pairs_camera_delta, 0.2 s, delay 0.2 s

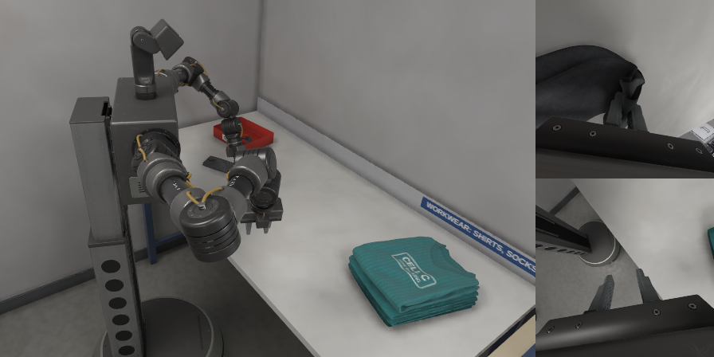R -30 143 1222, -12 61 78, 98 -5 18, 39. L -120 -30 1939, 19 97 15, 50 4 -86, 10. Base. Camera 1046, 6 -84 -53

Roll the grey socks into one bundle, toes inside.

R: position x=+0 y=+0 z=+0 | L: position x=-4 y=-3 z=+6 rotation rx=-13.2 ry=+2.7 rz=-9.0 grip=-5 | base forward=+0 left=+0 turn_left=+0.0
